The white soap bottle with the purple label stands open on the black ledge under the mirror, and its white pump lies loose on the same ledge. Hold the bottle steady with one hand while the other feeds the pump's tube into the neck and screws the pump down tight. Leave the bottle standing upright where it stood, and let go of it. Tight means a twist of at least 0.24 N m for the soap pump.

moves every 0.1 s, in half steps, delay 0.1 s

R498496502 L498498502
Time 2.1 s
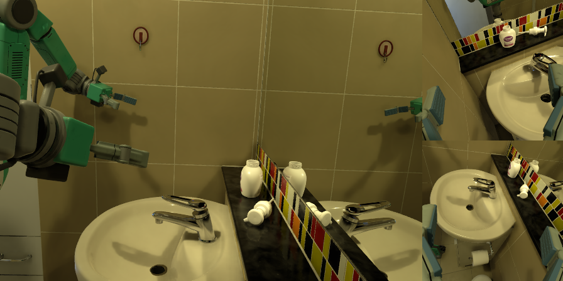C511 R464530376527538588596499471116e371501295 L432531545593531480479501402116e368463489

E496510
E486535
R498498502 E473568
E462593
E459601
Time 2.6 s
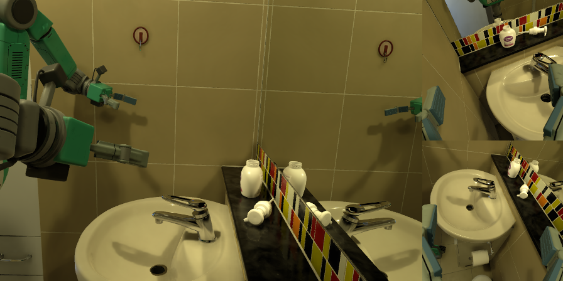C511 R464530376527538588596499471116e371501295 L432531545593531480479501402116e368463489

E465586
E478555
hold
hold
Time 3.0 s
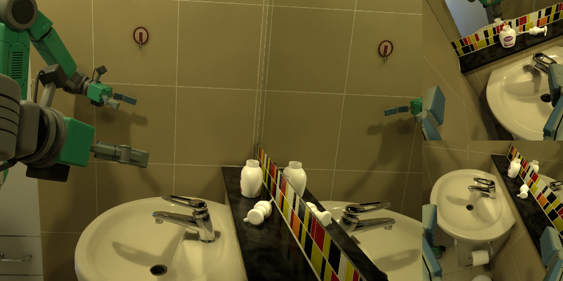C511 R464530376527538588596499471116e371501295 L432531545593531480479501402116e368463489

hold
hold
hold
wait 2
B502501503
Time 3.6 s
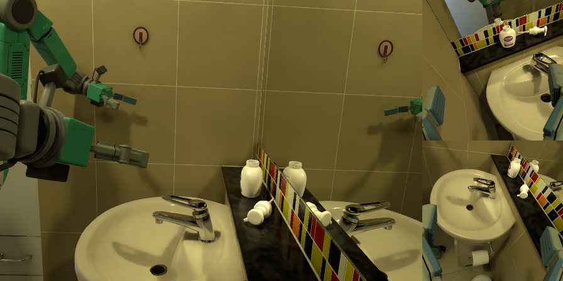C511 R464530376527538588596499471116e371501295 L432531545593531480479501402116e368463489

B504502508
B506502512
B506502512
B504502509
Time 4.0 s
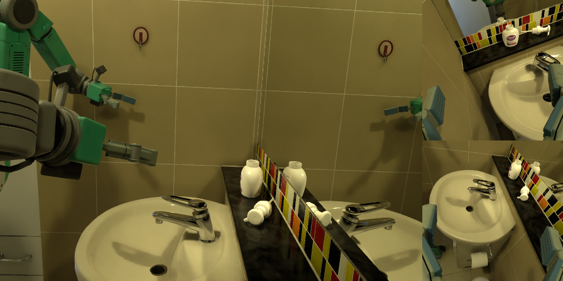C511 R468530380524538589597499474116e377501297 L431531548593531483482501402116e369463490

hold
B501500502
B501500502
B502501504
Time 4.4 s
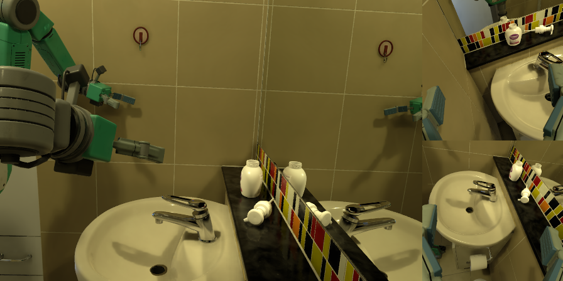C511 R468529382524538589597499475116e379501297 L431531549594531484483501401116e369463491

B503501506
B504502507
B504502508
B504502508
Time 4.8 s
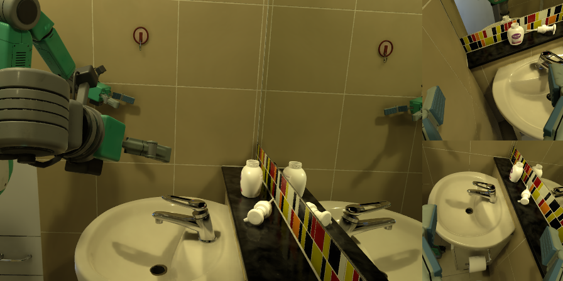C511 R471530385522538590597499477116e383501299 L430530551594531486485501401116e369463492

B504502508
B504502508
B503501507
B503501506
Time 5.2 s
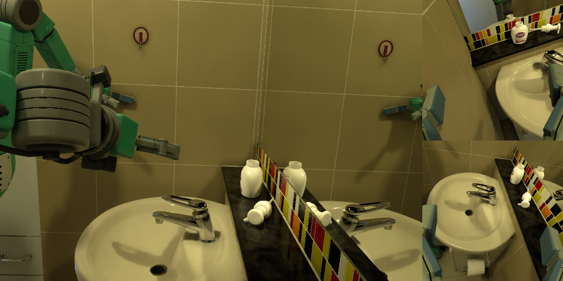C511 R474530388520538590598499479116e387501300 L429531554594531488487501401116e370463493

B502501505
B502501504
hold
hold
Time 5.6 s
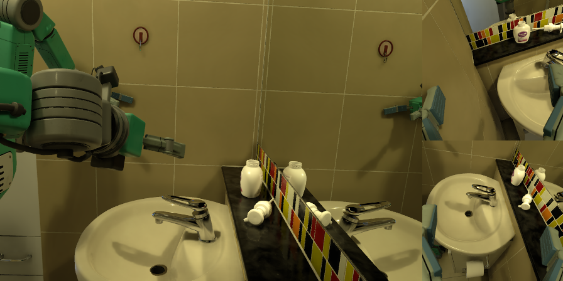C511 R475530390519538590598499480116e390501301 L428531555594531489488501401115e370463494

hold
hold
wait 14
B501499501
B510495508
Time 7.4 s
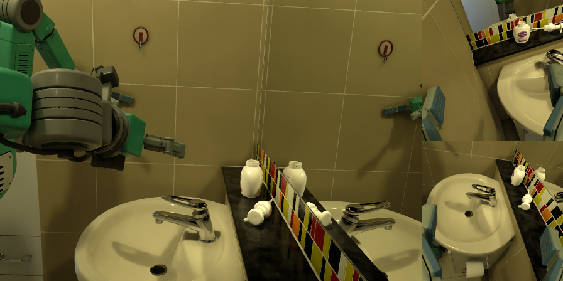C511 R475530390519538590598499480116e390501301 L428531555594531489488501401116e370463494

B523488519
B535481529
B538479531
B532483526
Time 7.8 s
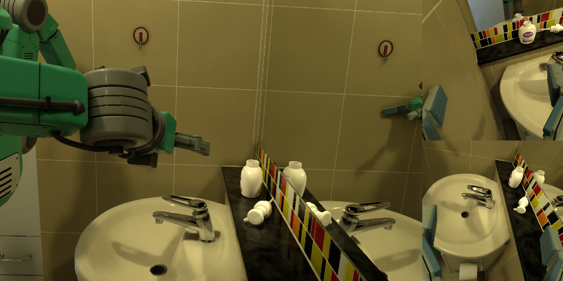C511 R488530394513539591599499486116e405501299 L431531556595531495494500400115e375463490

B517491515
hold
hold
hold
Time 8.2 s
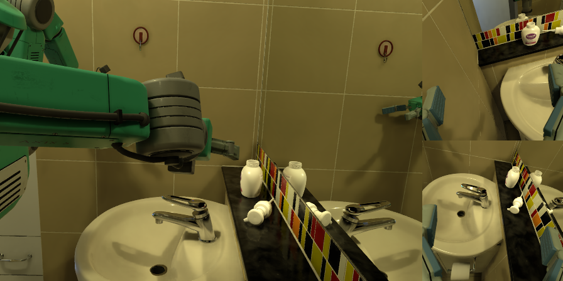C511 R495529393510538592599499490116e420500297 L432530553595531499498501400116e380463488

hold
hold
hold
hold
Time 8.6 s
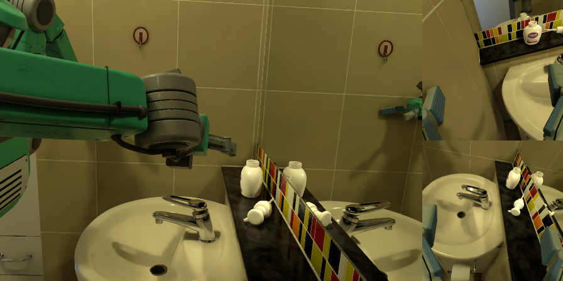C511 R496530395510539592599499490116e420500298 L433531555595532498498500400116e381463488

hold
hold
hold
R502502510496502500460 L508504496500502498493e528506501
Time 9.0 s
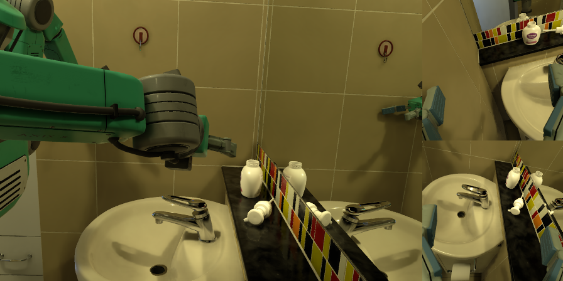C511 R496530394510538592599499490116e420501297 L433531554595531498498501400116e380463487

R510510520494506502460 L524510489500506498500e558516499
R521520534492508504460 L548520479498510496500e590528494
R531530549490510504500 L567528469498510496500e588532494
R539536559488510504462 L581534462498512494500e570528494
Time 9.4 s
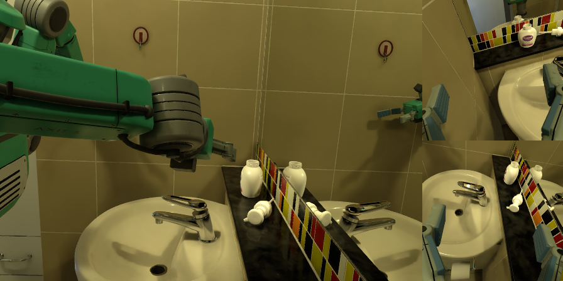C511 R500534400514544589599500485079e424498304 L442535549595530493492500400109e395468486

R539540565488510504500 L587536458498512494500e558528493
R539542565488510504500 L589540456498512494500e546524499
R541542567488512504500 L591540454498512494500
R541542565488512502500 L591538454498510494500
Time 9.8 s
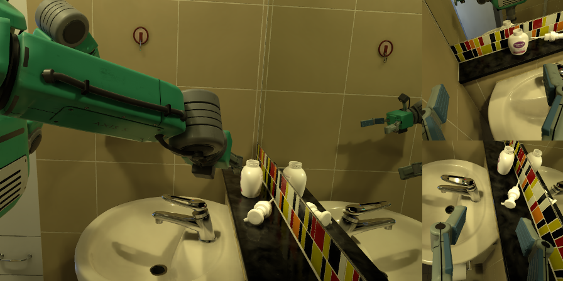C511 R508542412517551584598502479066e431496315 L459542541595526485485500401109e404472485

R541542565488512502500 L591538456498510494500e542524509
R541542563490512502500 L591538454498512494500e536518521
R541542565490512504500 L593538454498512494500e533518529
R541542565490512504500 L593538454500512494500e539524525
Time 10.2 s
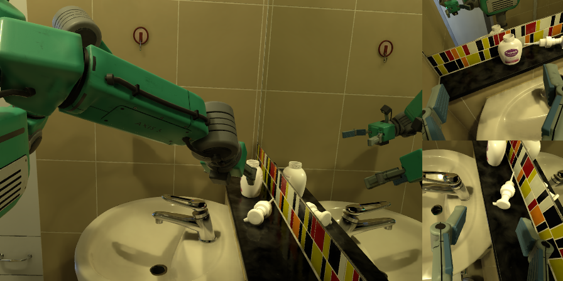C511 R517552426523558578596502471066e439495332 L479551531595522477477499403109e412477487

R541540565488512502500 L593538454500512494500e537524535
R541542563488512502500 L591536454498510494500e543530533
R541542563490512502500 L591534454498510494500e550540517
R539538559490512502500 L585532456498512494500e554548507
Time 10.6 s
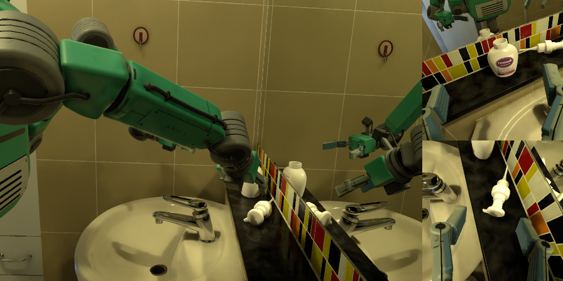C511 R526562439527565571593502463066e445498351 L499560522593518469469499405109e420482493

R533534549490514502500 L575528460498512494500e550548505
R523522535492512500500 L555518471500508494500
R512512522494508500500 L532510481500506496500
R504504508496504500500 L514502488500504498500
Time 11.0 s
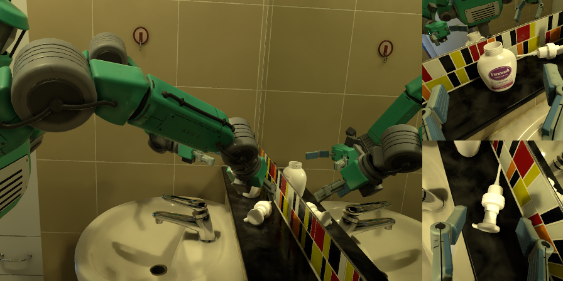C511 R533569450532570564589500455066e448504370 L514566515591514462461500408109e430492494

R500498500
hold
hold
hold
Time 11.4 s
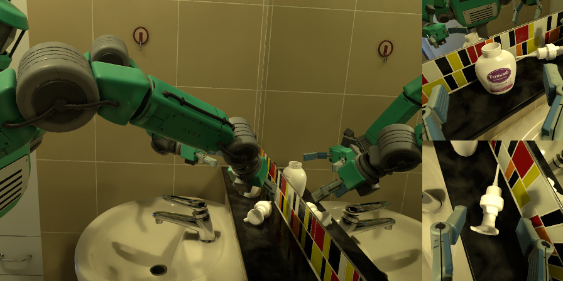C511 R534569450532571563589500454066e448504372 L515566514591514461461500408109e431492494

hold
R496496496 L498494498
R494494494 L496492496
hold
L496494496
hold
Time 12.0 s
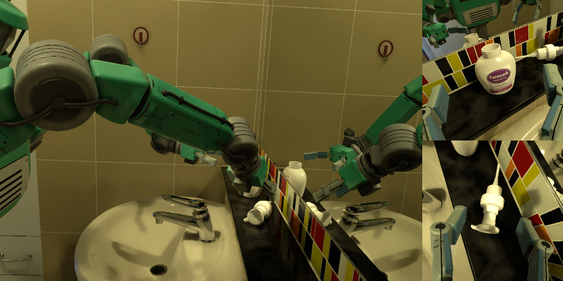C511 R533569450532571563589500454066e448503371 L515566514591514461461500408109e430491494

hold
R500504502 L508502494
R502512508 L520510488
R508526518 L538520481
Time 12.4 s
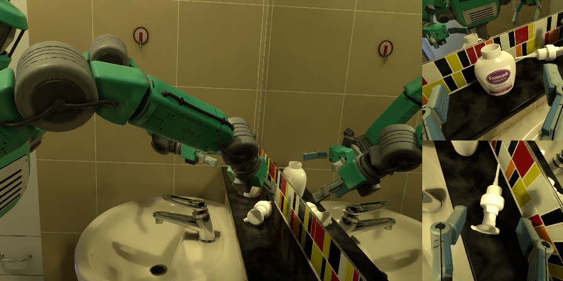C511 R534570451532571563589500454066e448505372 L517567513591514461461500408109e431493494

R513534524500502500500 L551528475
R513538526 L557530473e530538517
R513534526 L555526475e526536523
R509530524 L546518479
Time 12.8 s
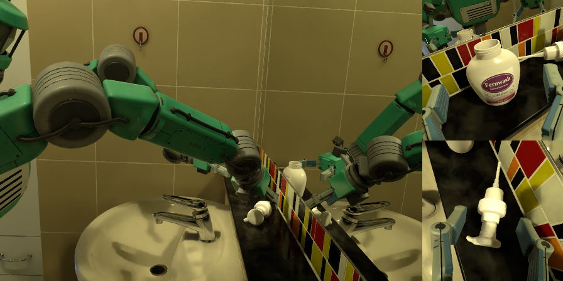C511 R537577456532571562589500454066e450511377 L527573509591514461461500408109e435498495

R508524520 L538512479
R506518514 L534506481
R506516512 L530504483
R504512510 L522502486
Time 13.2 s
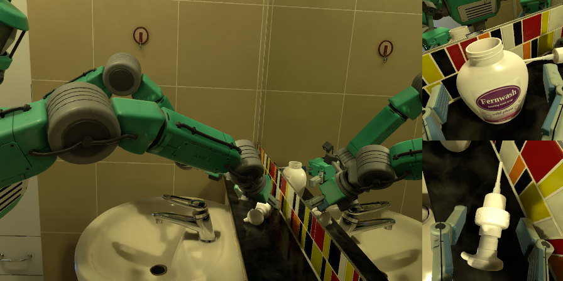C511 R539584461533571562589500454066e453519382 L537576505591514461461500408109e439504496

R502506506 L512500490
L504498494
hold
R496496498
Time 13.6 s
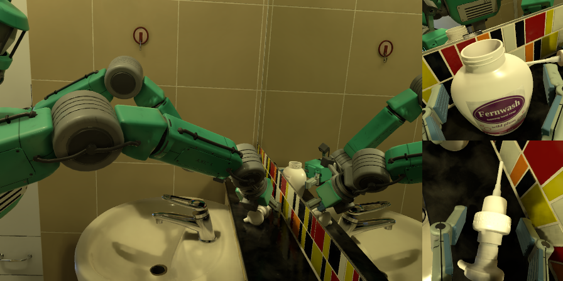C511 R540585462533571562589500454066e453521383 L539577504591514461461500408109e440505496

R496496498502500498470 L498496498502502500460
L498496498502502498460
R498496496500500500500 L498496498500500498460
hold
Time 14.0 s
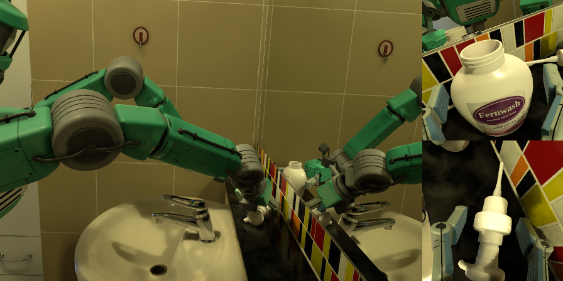C511 R540585462533570563589500454057e453521383 L539577503591514460460501408104e440505496

L496496498500500500462
hold
hold
L498496498
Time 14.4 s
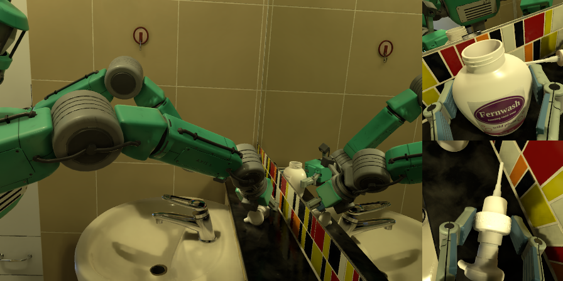C511 R540585462533571563589500454044e453521383 L539577503591514461460500408085e440505496

hold
hold
hold
hold
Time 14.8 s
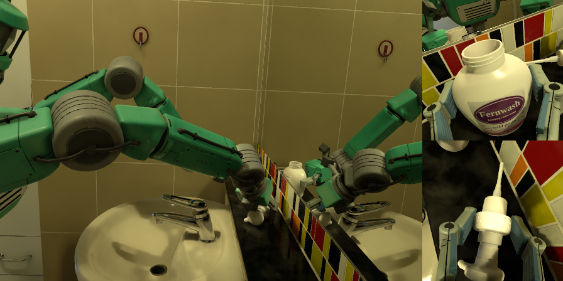C511 R540585462533571563589500454044e453521383 L539577503591514461460500408085e440505496

R494490498 L496490498
R490480496 L490482498
R486462494 L476468497500502500500e490482492
R478448488500498498500 L460460495500504500500
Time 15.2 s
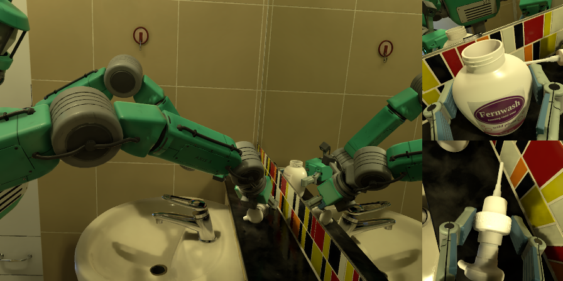C511 R539582462533571563589500454044e452518382 L537575504591514460460500408085e438503496

R467440475494488490500 L442456491500508500500
R453442461488476478500 L428462486500510500500
R441442445483466468500 L427468474500512500500e472466489
R431446432479456462500 L431476456500512500500e474472481
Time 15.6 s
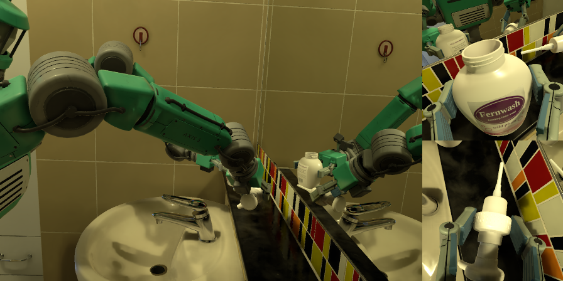C511 R530570455534571562593483468044e446502373 L524567501588514455454500411085e432493494

R428446428477452457500 L445484437500512500500e476474495
R426448428475452457500 L458492423500512498500e480480498
R428448428475452457500 L464496415500512500500e482482502
R428450428475452457500 L464496413500512500500e484484500
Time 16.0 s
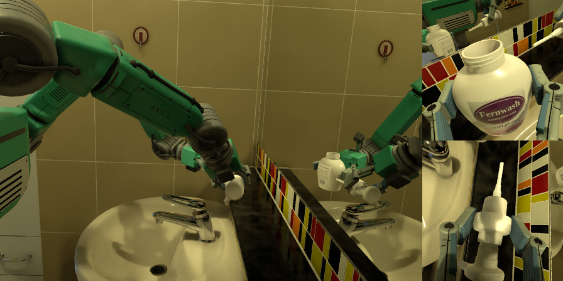C511 R517561442535570562589455500044e439491359 L515566489585514449448500415085e427489492

R428448426475452457500 L464494413500512500500e486486492
R428448428473452457500 L464496413500512500500e488488500
R428448428473450457500 L466496411500510500500e488490494
R428450428473452459500 L466496413500510500500e490494484
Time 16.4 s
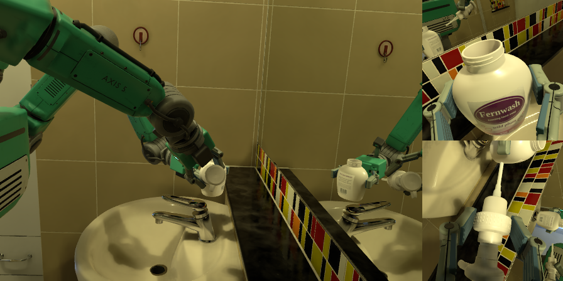C511 R502550427536570561565434538044e427481341 L508566470580514442442500419085e423485491

R428450426473452459500e442494409 L466496413502512500500e492496494
R430448430473452457500 L464496413500512500500e494496494
R439450443473452457500 L464498415500512500500e498498498
R453450461473452457500 L464496415500512500500e500500498
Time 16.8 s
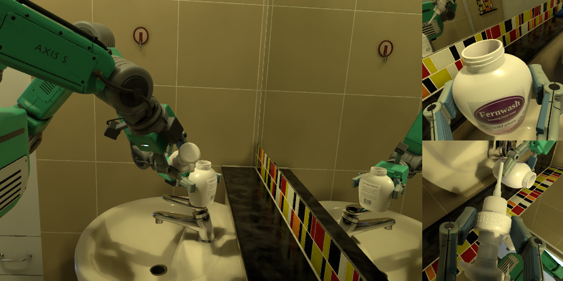C511 R487540412537570561524430567044e413478322 L501566452576514436436500424085e420483489

R474452489473452459500 L466496417500510500500e498502490
R494452516473452459500 L466496419500510500500e504504498
R509456536473452459500 L468498425500510500500e504506494
R515462548473452457500 L471496435498510500500
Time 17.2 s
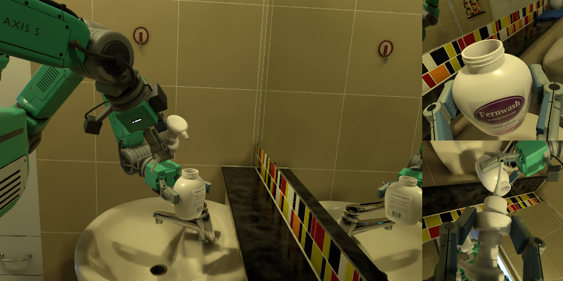C511 R483530411537571560478444580044e409480313 L494566434571514431430501428085e420482487

R515476550475454457500 L477496451498508500500
R513488544475454457500 L485496470e506504498
R511500540475452457500 L490496488500502500500e508504508
R511504536475454459500
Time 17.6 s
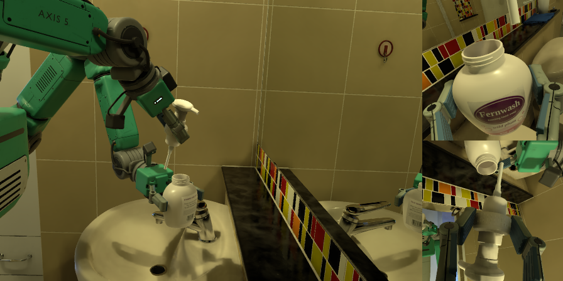C511 R486527420538571559438472573044e416481319 L490566424568514428427500431085e420483485

R507506526477460465500 L498496502
R502502516483470472500
R498498508490482484500
hold
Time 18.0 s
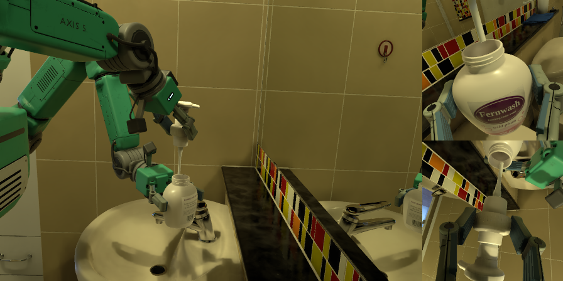C511 R488528425539571559417500555044e421483322 L490566424568514428427500432085e420483485

hold
R498498502
hold
hold
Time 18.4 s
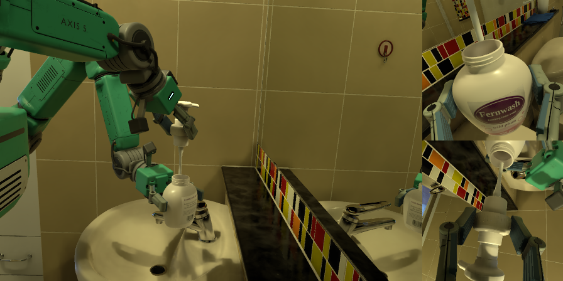C511 R488528425539571559416500555044e422483322 L490566424568514428427500432085e420483485

R498498504
R498498506 L498496504
hold
hold
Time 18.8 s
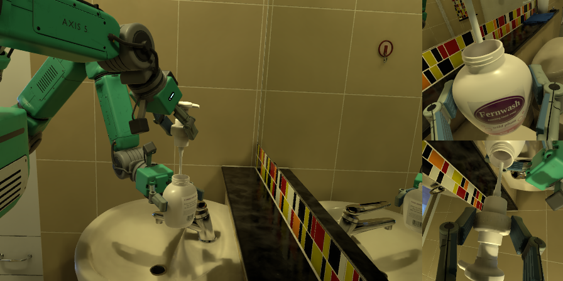C511 R488528426539571559416500555044e422483322 L490566424568514428427500432085e420483485

hold
R498504502
R498516500
R500534500
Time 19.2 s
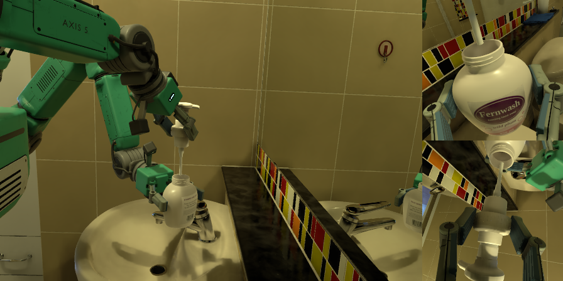C511 R488529426539571559416500555044e422483322 L490566424568514428427500432085e420483485

R500546500
R498556502
R498556502
R496548502e514508506
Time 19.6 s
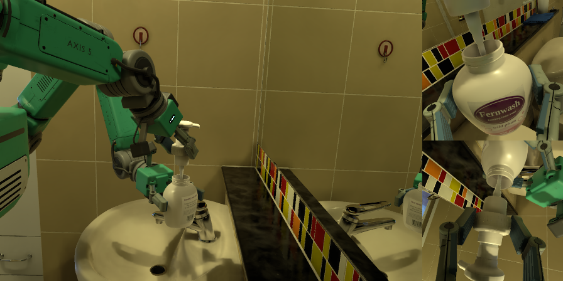C511 R489540425539571559416500555044e423484323 L490566424568514428427500432085e420483485

R496536502e512508504
R496528500e510506506
R498524502e510504506 L496496502
R498522502
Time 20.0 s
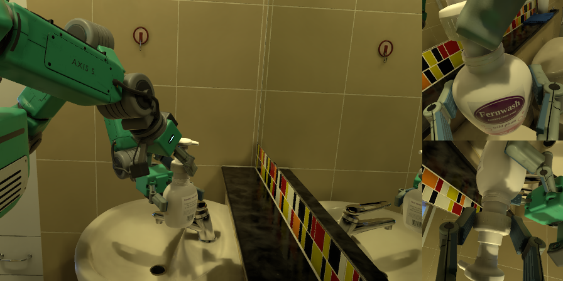C511 R488548425539571559416500555044e425485324 L490566424568514428427500432085e420483485

R498522502
R496516502
R496512502
hold
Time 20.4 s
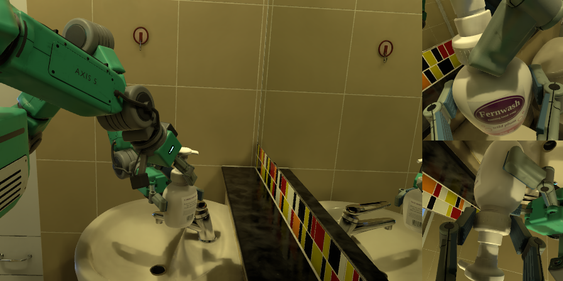C511 R489553425539571559416500555044e425484326 L490566425568514428427500432086e420483485

hold
hold
hold
R498496502
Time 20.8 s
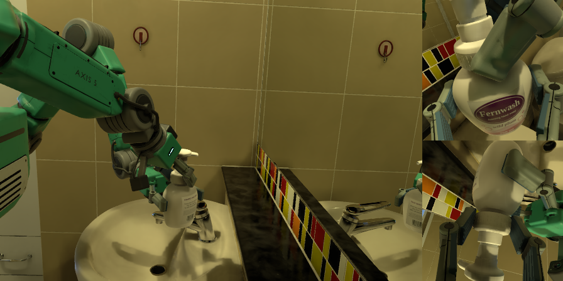C511 R488554425539571559416500555044e426484326 L490566424568514428427500432085e420483485

hold
hold
hold
hold
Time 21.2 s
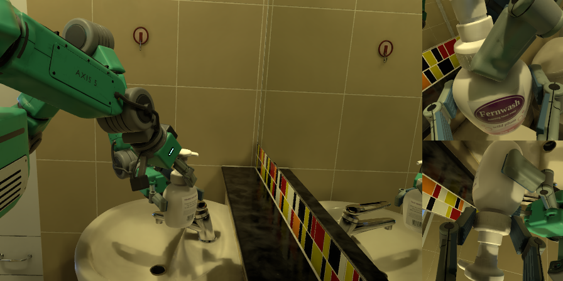C511 R488553425538571559416500555044e426484326 L490566424568514428427500432085e420483485

hold
hold
hold
hold
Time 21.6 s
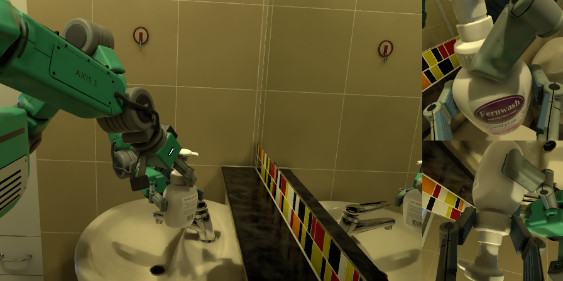C511 R488553425538571559416500555044e426484326 L490566424568514428427500432085e420483485

hold
hold
hold
hold
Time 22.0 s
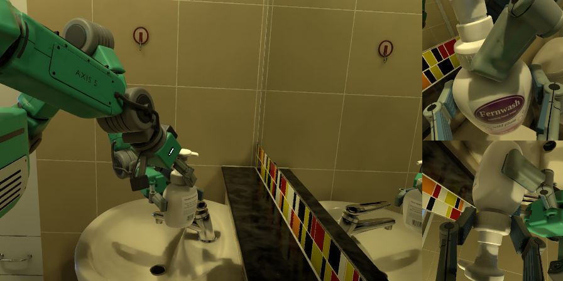C511 R488554425538571559416500555044e426484326 L490566424568514428427500432085e420483485

hold
hold
hold
hold
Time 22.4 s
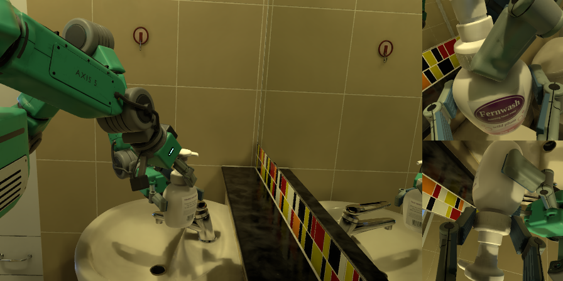C511 R488554425538571559416500555044e426484326 L490566424568514428427500432085e420483485

hold
hold
hold
hold
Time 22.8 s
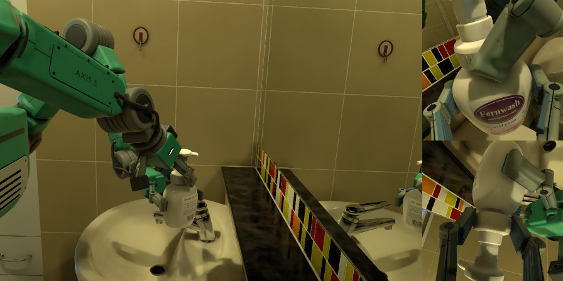C511 R488554425538571559416500555044e426484326 L490566424568514428427500432085e420483485

hold
hold
hold
hold
